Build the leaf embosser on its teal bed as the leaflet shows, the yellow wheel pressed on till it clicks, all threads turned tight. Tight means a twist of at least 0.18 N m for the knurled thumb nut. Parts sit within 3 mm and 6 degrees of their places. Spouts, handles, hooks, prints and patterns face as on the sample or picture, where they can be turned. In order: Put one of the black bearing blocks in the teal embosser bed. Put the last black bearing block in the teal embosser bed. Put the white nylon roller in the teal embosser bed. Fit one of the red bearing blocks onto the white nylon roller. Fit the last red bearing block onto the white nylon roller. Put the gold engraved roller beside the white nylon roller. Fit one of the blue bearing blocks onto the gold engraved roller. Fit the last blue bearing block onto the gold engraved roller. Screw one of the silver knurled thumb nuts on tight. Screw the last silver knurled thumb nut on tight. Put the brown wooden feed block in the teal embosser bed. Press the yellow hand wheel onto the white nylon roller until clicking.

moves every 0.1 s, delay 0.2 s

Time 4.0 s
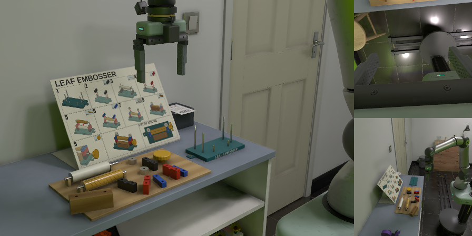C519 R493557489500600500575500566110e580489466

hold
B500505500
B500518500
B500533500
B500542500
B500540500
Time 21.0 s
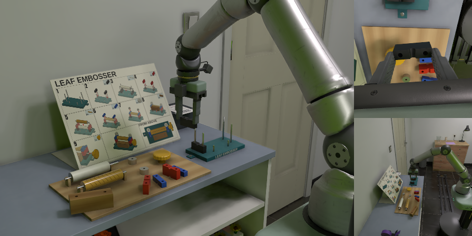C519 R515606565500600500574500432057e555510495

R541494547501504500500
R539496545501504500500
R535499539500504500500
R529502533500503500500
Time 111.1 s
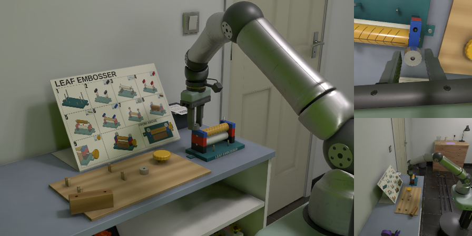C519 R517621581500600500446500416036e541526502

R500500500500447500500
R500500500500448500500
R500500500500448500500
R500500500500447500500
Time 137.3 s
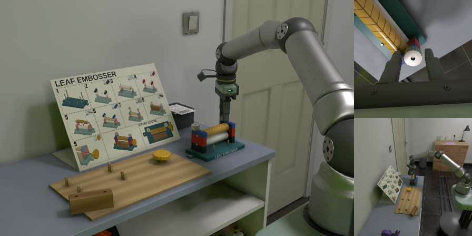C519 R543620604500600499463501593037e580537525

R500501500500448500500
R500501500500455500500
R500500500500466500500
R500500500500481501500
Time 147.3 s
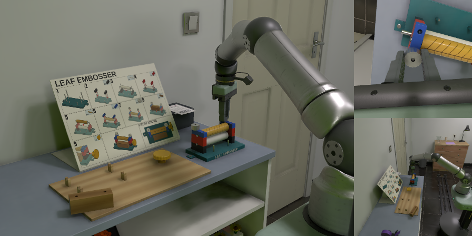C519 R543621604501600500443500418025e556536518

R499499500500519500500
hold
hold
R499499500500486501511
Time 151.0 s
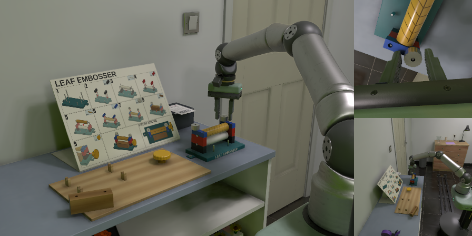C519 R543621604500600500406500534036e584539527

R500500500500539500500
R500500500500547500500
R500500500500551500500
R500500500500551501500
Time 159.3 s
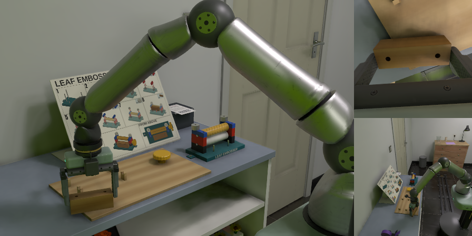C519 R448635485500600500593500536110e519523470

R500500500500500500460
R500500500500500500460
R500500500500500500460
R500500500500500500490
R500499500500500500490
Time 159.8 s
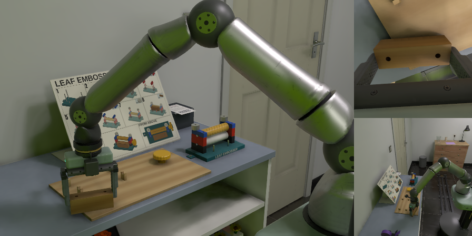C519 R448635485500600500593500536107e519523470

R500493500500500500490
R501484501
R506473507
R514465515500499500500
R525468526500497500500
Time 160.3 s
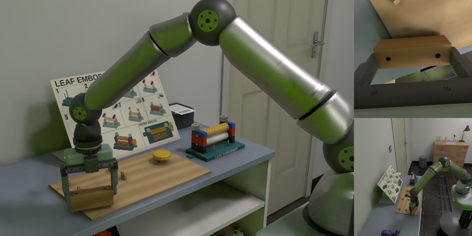C519 R448632485500600500593500536107e521521470

R534477535500496500500e530480516
R540485541500496499500
R543490544500495499500
R543493544500495500500
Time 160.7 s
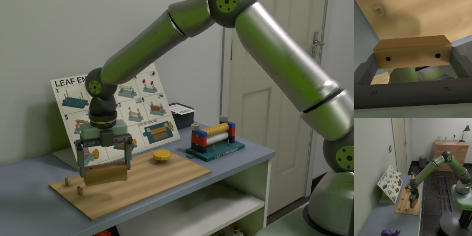C519 R458619496499600500592500540107e532512474

R543494545500495500500
R543494545500495500500
R542493545500496500500
R543494545500496499500
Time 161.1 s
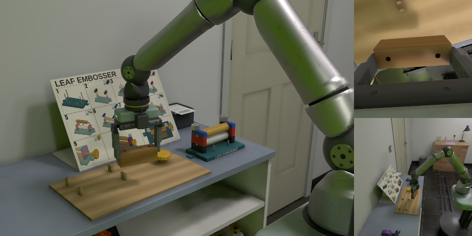C519 R477615515500600500588500547107e545507481

R543494545500495499500
R543493545500495500500
R543493544500496500500
R543494544500496500500
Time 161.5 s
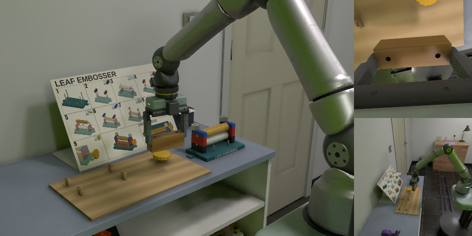C519 R496613536500600500585500553107e555505487

R542494545501495500500
R543494545501495500500e522506519
R543494544500496500500
R540496542500496500500
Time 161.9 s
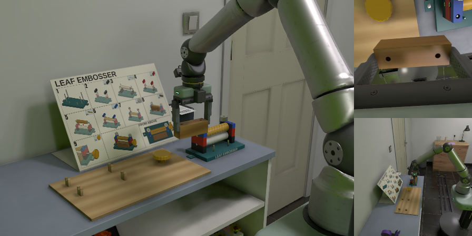C519 R516610556500600500581500559107e564506494

R537499539500496499500
R531507532500497499500
R523514524501497500500
R513519513
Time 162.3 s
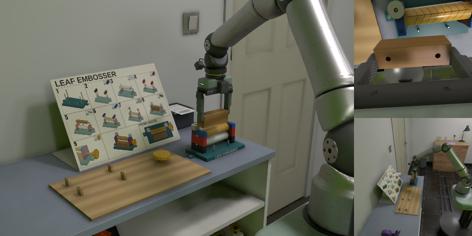C519 R535609576500600499576500565107e574512505

R505522505
R500523501
R499523500
R500521499
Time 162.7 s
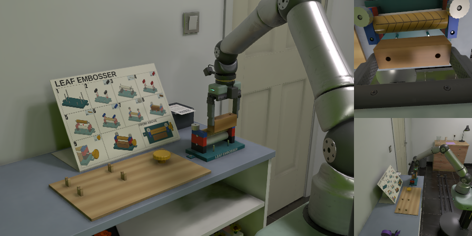C519 R540618582500600500575500566107e574516510

R500516500
R500509500
hold
hold
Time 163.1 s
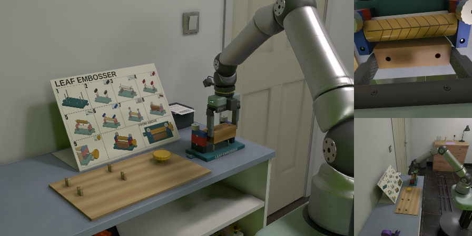C519 R540626581500600500575500566107e573519512

hold
R500500500
R500502499
R500504499
R500504500
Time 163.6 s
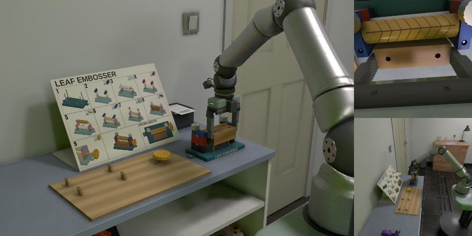C519 R540626581500600500575500566107e573519512

R500505500
R500505500
R500505500
R500503500
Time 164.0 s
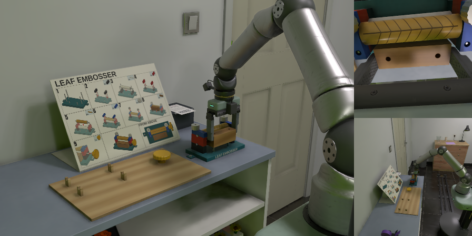C519 R540628581500600500575500566107e573520513

hold
hold
R500504500
R500509500
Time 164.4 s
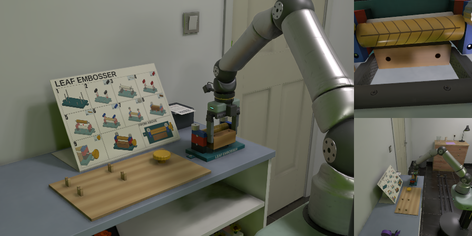C519 R540630581500600500575500566107e573521513

R500510500
R500507500
R500504500
hold
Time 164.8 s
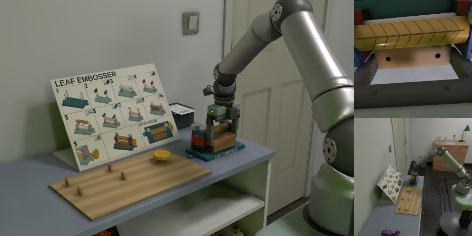C519 R540633581500600500575500566107e572522515

hold
R500501499500500500510
hold
R500495500
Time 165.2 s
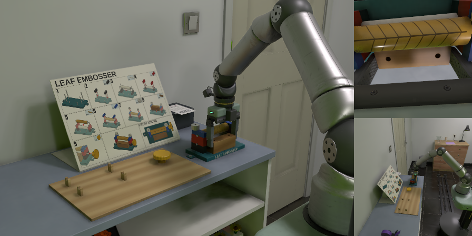C519 R540634581500600500575500566109e573523515

R500487501
R500475501
R500462500
R496458497501502501500
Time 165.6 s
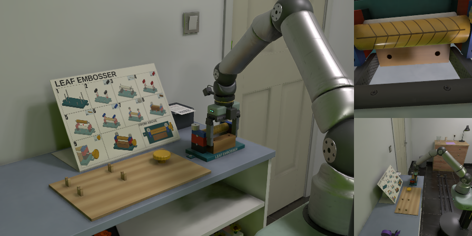C519 R540631581500600500575500566110e573522514

R488464493503505502500
R475476487506511504500
R461488479510518507500
R452498474514522508500
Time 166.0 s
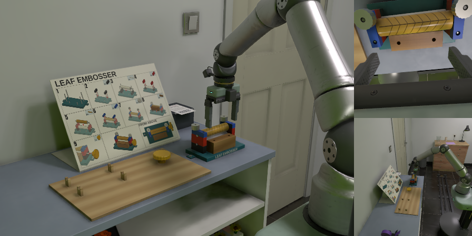C519 R536614579498600504579500562110e573511504

R448504472516524507500
R450507473515524505500e460491465
R455507474514522504500e459498468
R459508476514521502500e457503470
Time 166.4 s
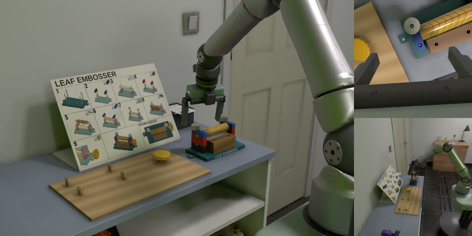C519 R518613569492597524593499536110e563505492

R459511476514521501500e453510470
R461515477514520501500e447517466
R469518481512516500500e448522467
R477520486509511499500e457524474
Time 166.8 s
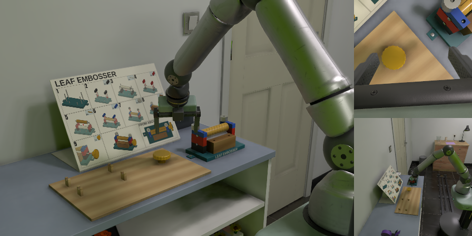C519 R499617558500589546600498503110e544506479

R489520493504506500500
R496516498501503500500
R500508500500501500500
hold
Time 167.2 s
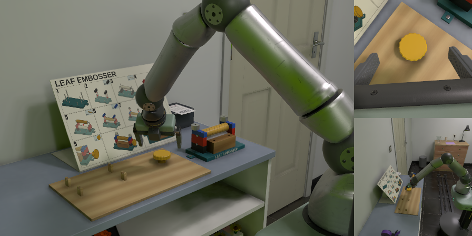C519 R489625552509582556599499486110e526515468

hold
hold
R501506504500500500468
R502512508
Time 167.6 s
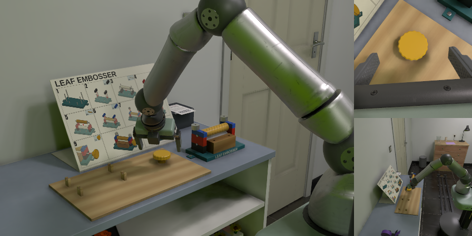C519 R489627552510582556599499485110e524517468

R502517512
R502518513
R502516512
R502512508
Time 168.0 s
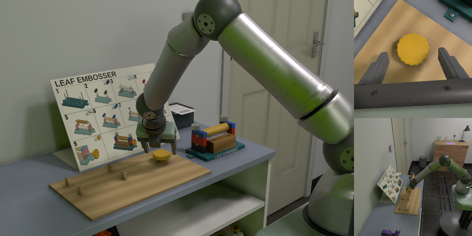C519 R489632555510582556599498485078e522520471

R501506504
hold
hold
hold
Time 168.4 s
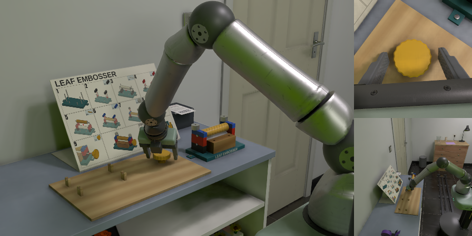C519 R490638559510582556599498485078e520524474

R500500500500500500460
R500500500500500500460
R500500500500500500460
R500500500500500500490
R500495500500500500490
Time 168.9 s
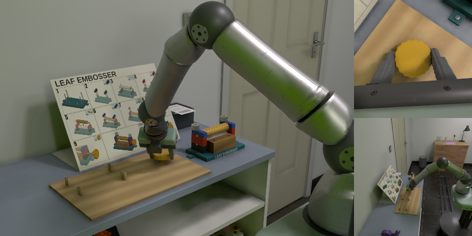C519 R490637559510582556599499485054e520524474

R500487500500500500490
R502475501498501501500
R505463502493504502500
R510459503485508503500
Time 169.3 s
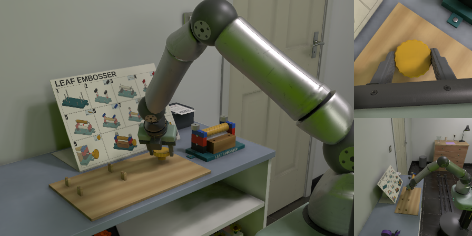C519 R490633559510582556599499485054e521523473

R516464505477513506500
R518470506472516509500
R516475505473515510500
R512481504478512510500
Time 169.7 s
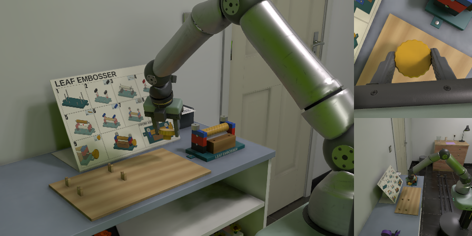C519 R495617561510594531595500469054e538513483

R508488503485508507500
R504493502491505504500
hold
hold
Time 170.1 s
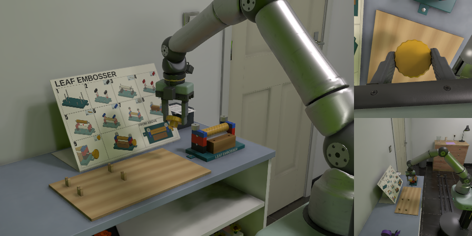C519 R500609562501600502589500455054e550513495

hold
B500498500
B500490500
R501500500 B500477500
B500465500
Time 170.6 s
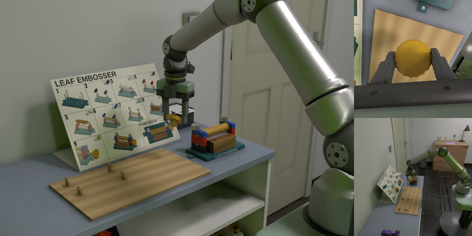C519 R500609562500600500589500454054e551514497

B500455500
B500447500
B500442500
B500439499
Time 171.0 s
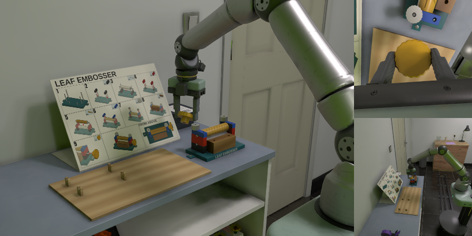C519 R511609572500600500589500454054e562514506

B500438499
B500440500
B500445500
B500452500
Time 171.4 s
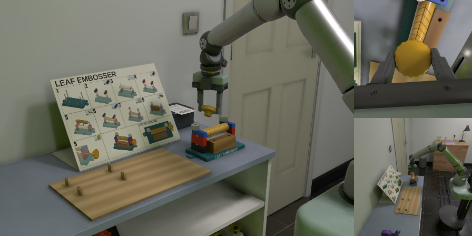C519 R532609590500600500589500454054e582514524

B500461500
B499472500
B500483500
hold
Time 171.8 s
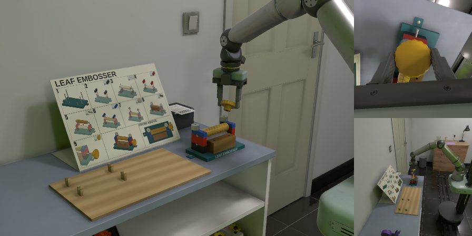C519 R548609604500600500589500454054e599514539

hold
hold
hold
hold
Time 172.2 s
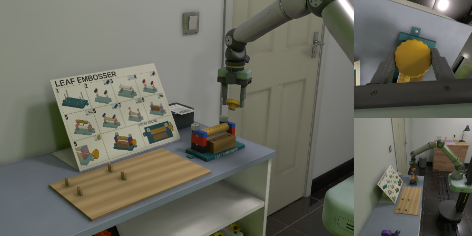C519 R551609607500600500589500454054e602514541

hold
R503500501495502503500
R506500503489505506500
R511500506480508512500
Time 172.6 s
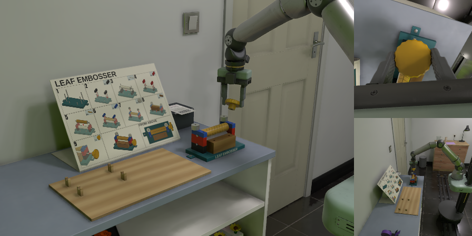C519 R551609607500600500589500454054e602514541

R513499507473511518500
R515497510469514522500
R515496511469514525500
R513501511473513524500
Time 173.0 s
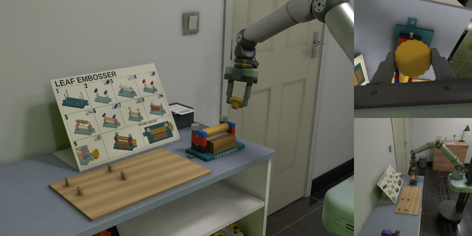C519 R556609609482595474582500443054e610520553

R511508508479511521500
R504525503486507514500
R500540500492504508500
R496548498496502504500
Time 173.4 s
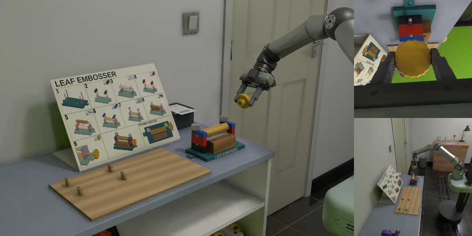C519 R561609614446566448570500428054e626535568

R496547496
R493536494
R491523492
R491512492
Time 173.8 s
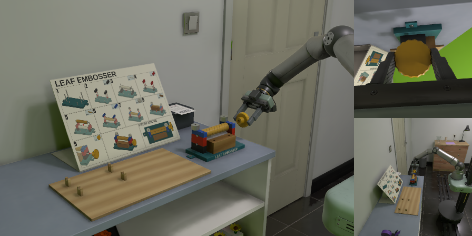C519 R560631613439557445567500426054e627550575

R492503493
R496499496
hold
hold
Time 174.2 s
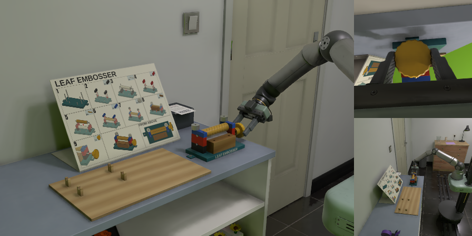C519 R556635609439557445567500426054e625550575

R500500500
hold
R498500499
R496500497
R496500496
R496500497
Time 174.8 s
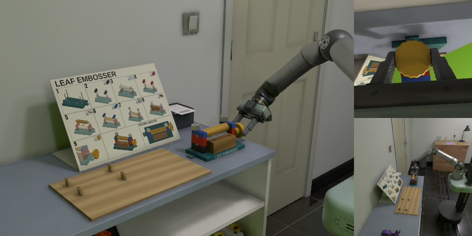C519 R556635609439557445567500426054e625550575

R496500497
R496501497
R496500497
R496500496
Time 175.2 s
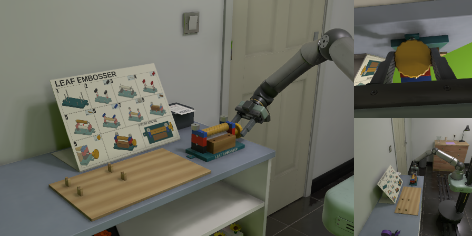C519 R554635608439557445567500426054e624549574

R496500496
R497500497
R497500497
R496500497
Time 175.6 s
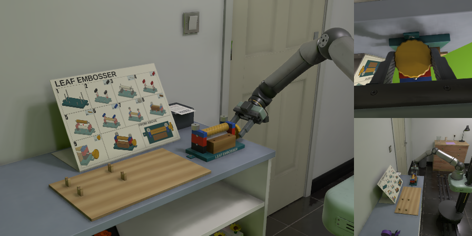C519 R552635606439557445567500426054e623549574

R497500498
R497500498
R499500499
R500500500
R500500501
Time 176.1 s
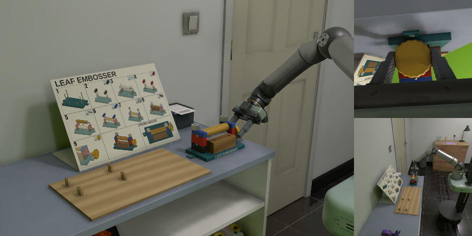C519 R551635605439557445567500426054e623548574

hold
R500500500
hold
R500500500500500500522
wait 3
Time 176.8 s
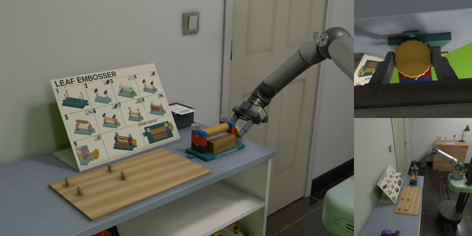C519 R551635605439557445567500426072e623548574

R501500501
R505498505
R510496509
R515491513
R517485514
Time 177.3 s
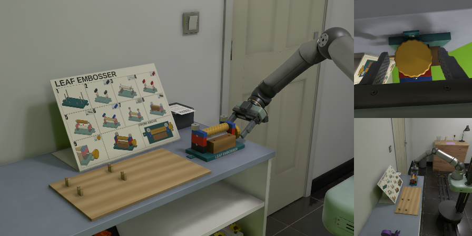C519 R552635606439557445567500426076e623548574

R516478513
R512474511
R508478508
R505486504
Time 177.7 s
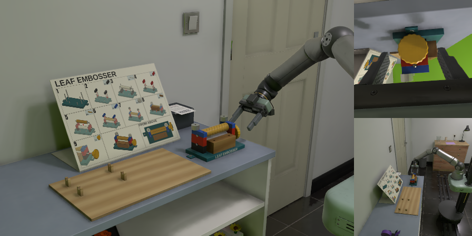C519 R559628612439557445567500426076e627547574

R502494502
R501498501
hold
hold
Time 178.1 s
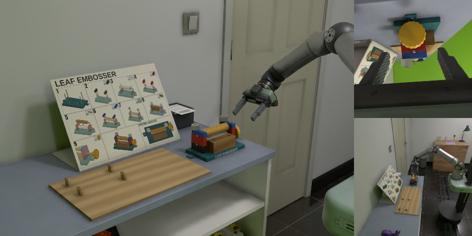C519 R562621614439557445567500426076e628545573

hold
hold
hold
hold
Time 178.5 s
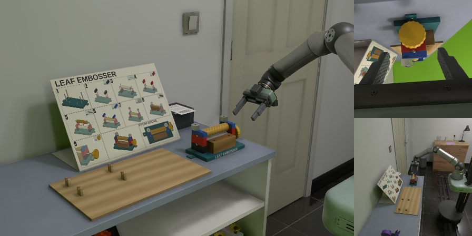C519 R562621614439557445567500426076e628545573

hold
hold
hold
